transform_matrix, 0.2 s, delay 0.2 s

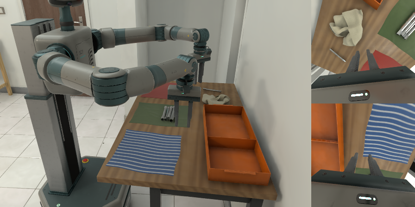R 626 -230 86, 0 0 -100, -100 4 0, 40. L 692 204 113, 0 1 -100, -78 -63 -1, 28. Base. Camera 639 -1117 625, -13 88 -45, 99 14 -1
right matrix: -0.040 -0.999 -0.003 0.626 -0.999 0.040 0.000 -0.230 0.000 0.003 -1.000 0.086; gripper: 0.040
left matrix: 0.632 -0.775 0.002 0.692 -0.775 -0.632 0.011 0.204 -0.007 -0.008 -1.000 0.113; gripper: 0.028
base: 0.000 0.000 0.000

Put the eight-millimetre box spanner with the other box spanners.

right matrix: -0.040 -0.999 -0.003 0.625 -0.999 0.040 0.001 -0.230 0.000 0.004 -1.000 0.086
left matrix: 0.823 -0.567 -0.003 0.740 -0.567 -0.823 -0.001 0.265 -0.002 0.002 -1.000 0.102
